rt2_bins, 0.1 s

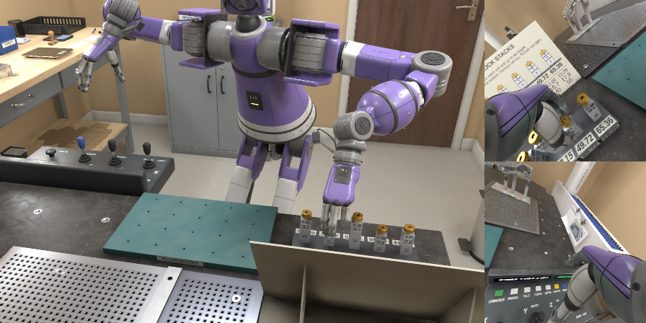R 350 -333 272, 0 0 -100, 95 -30 0, 96, tips 15 -12 123, 21 106 124, 4 106 125, -13 107 122. L 421 403 81, 0 1 -100, -98 -17 0, 34, tips 15 -22 125, 24 -72 126, 7 -72 125, -10 -40 66. Camera 1225 640 695, -76 -44 -48, -50 87 -1

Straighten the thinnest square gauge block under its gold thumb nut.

0 128 128 128 128 128 128 0 128 128 128 128 128 128 128 128 128 128 128 128 128 128 128 128 128 128 163 128 128 128 128 128 128 128 128 128 128 128 128
